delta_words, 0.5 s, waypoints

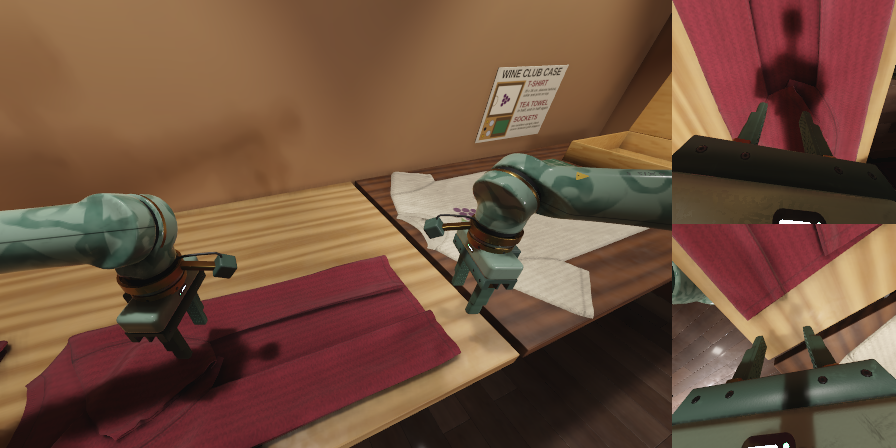R 234 367 300, 0 100 -1, 0 1 100, 52. L -230 376 226, 0 100 0, 0 0 -100, 46. Base. Head 0 36. Camera 461, 0 58 81, 100 0 0

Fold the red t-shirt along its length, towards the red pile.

R right 0 L right 0 B540572360
